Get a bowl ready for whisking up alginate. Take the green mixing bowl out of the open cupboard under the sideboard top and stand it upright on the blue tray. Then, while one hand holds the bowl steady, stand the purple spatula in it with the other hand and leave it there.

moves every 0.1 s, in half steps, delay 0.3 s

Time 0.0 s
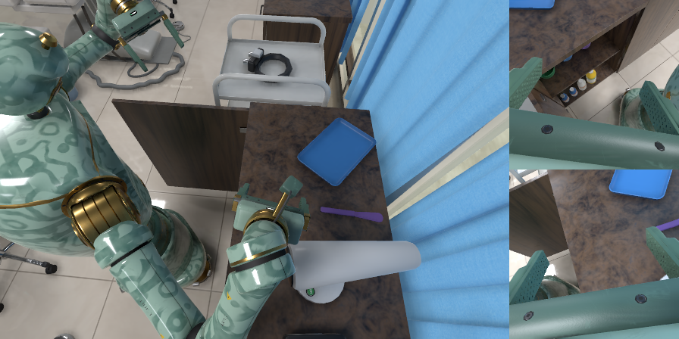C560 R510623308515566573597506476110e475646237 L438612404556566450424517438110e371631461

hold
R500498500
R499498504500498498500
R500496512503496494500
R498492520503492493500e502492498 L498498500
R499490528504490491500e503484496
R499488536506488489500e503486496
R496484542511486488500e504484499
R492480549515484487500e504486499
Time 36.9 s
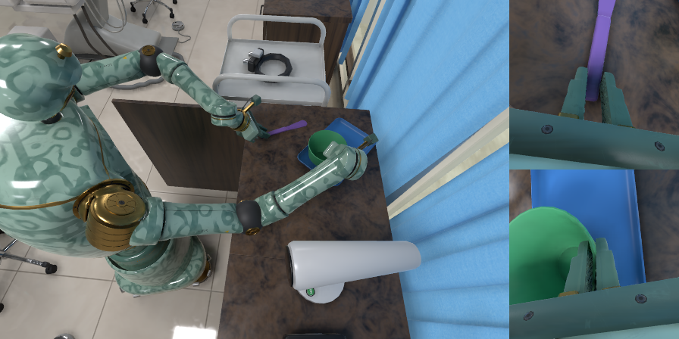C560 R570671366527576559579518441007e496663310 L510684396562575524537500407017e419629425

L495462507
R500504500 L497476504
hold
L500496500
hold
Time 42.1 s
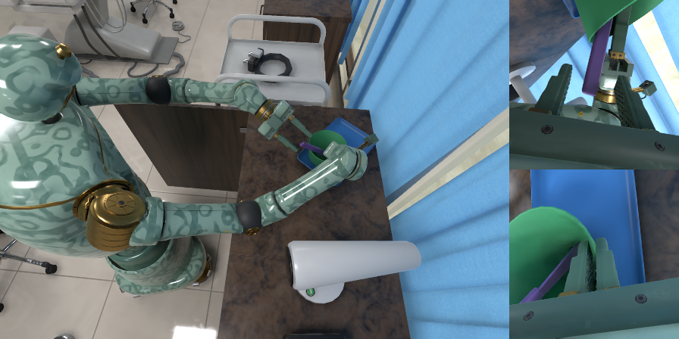C560 R570671366527576559579518441007e496663310 L536653364577538450561432541049e424643408

L435456542
L446462534
L465472522
L482484511
hold
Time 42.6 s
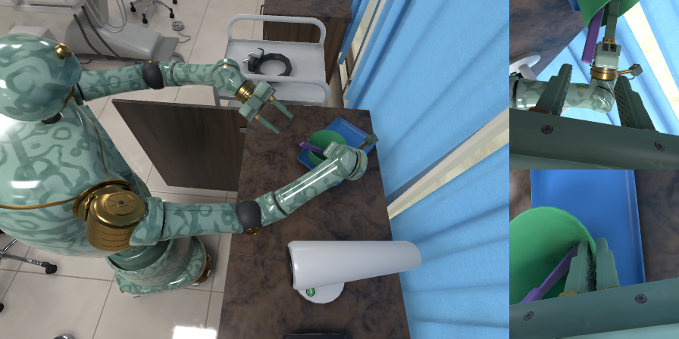C560 R570671366527576559579518441007e496663310 L521643374578538450561432542049e415643429

hold
hold
hold
hold
hold
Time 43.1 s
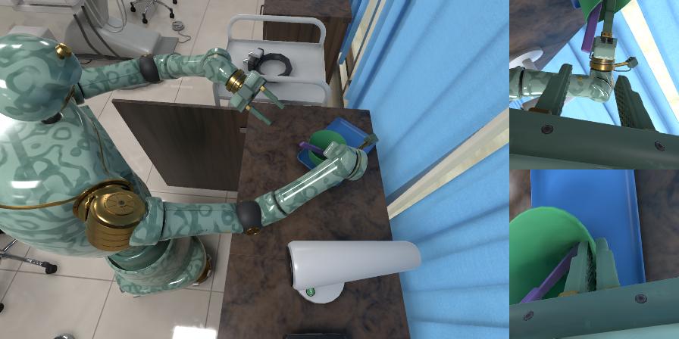C560 R570671366527576559579518441007e496663310 L516639377577538449561432541049e412643434

hold
R498502500498500498521
R498496498
R494478489 L500498500
R487458475
R481438464 L498498500
R480424457500500500505
R478418455e515472485
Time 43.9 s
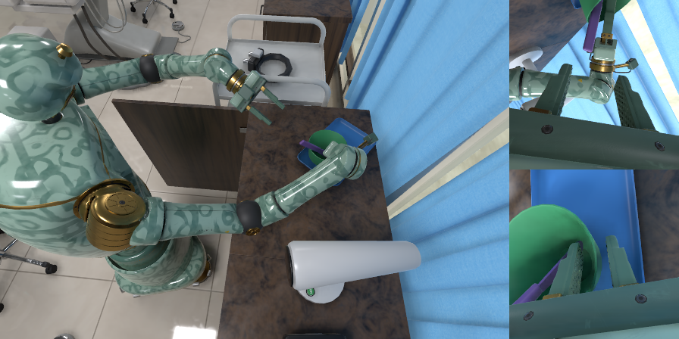C560 R569669365528577558579517441028e496663309 L516639377577539449561432541049e412642434

R479422459e515470487
R485442471
R489464482
R496482491
hold
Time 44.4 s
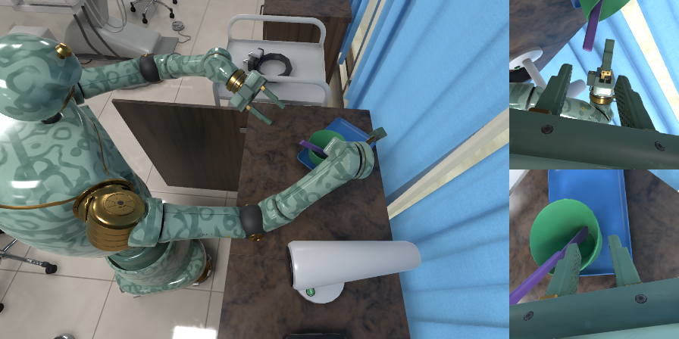C560 R564650354528576558578516440033e499658304 L516639377577538449561432541049e412642434

R498498500
hold
hold
hold
hold
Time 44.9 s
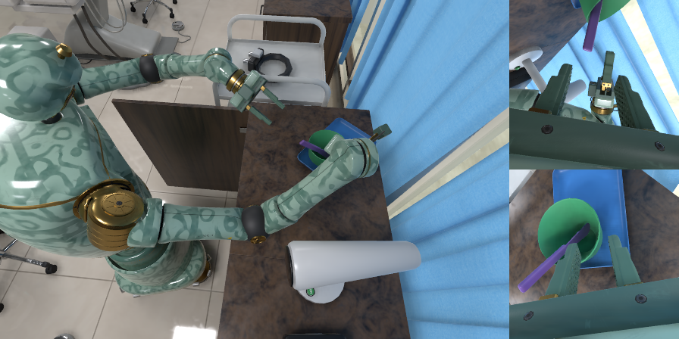C560 R563645351528577558579516440033e500656302 L516639377577538449561432541049e412642434

hold
hold
hold
hold
hold
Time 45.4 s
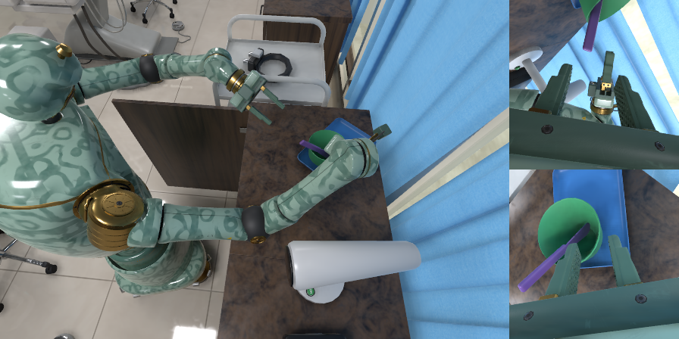C560 R563645351528577558579517440033e500656302 L516639377577539449561432541049e412642434

done
